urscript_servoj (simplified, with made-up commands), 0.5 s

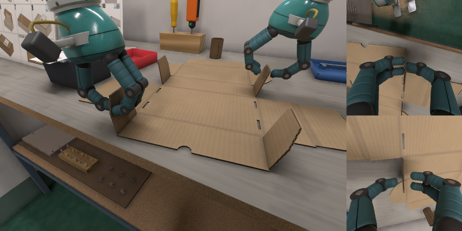R joints 98 64 -89 93 92 -59 -24, 566 -190 48, 19 17 -97, 25 95 21, 24, tips 0 -21 129, 12 20 130, -12 20 130. L joints 98 59 -88 112 95 -63 -35, 423 100 33, -7 -20 -98, 27 94 -21, 0, tips 0 9 129, 12 -6 130, -12 -6 130. Torso joints 448. Base. Head 2 35. Camera 193 3 186, 82 3 -57, 4 -100 0
right: servoj([1.7134, 1.1086, -1.5518, 1.6299, 1.6144, -1.0226, -0.4106])
right: rq_move(207)
right: set_thumb([0.000, -0.021, 0.129])
right: set_index([0.012, 0.020, 0.130])
right: set_middle([-0.012, 0.020, 0.130])
left: servoj([1.7029, 1.0351, -1.5364, 1.9471, 1.6625, -1.1028, -0.6144])
left: rq_move(255)
left: set_thumb([0.000, 0.009, 0.129])
left: set_index([0.012, -0.006, 0.130])
left: set_middle([-0.012, -0.006, 0.130])
set_torso([0.448])
set_base([0.000, 0.000, 0.0000])
set_head([0.0356, 0.6048])

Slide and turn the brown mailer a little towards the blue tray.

right: servoj([1.6886, 1.0962, -1.5567, 1.6205, 1.5927, -1.0007, -0.4071])
right: set_index([0.012, 0.019, 0.130])
right: set_middle([-0.012, 0.019, 0.130])
left: servoj([1.7035, 1.0368, -1.5355, 1.9478, 1.6635, -1.1037, -0.6201])
left: set_thumb([0.000, 0.000, 0.124])
left: set_index([0.012, 0.001, 0.127])
left: set_middle([-0.012, 0.002, 0.126])
set_base([0.000, 0.000, -0.0001])
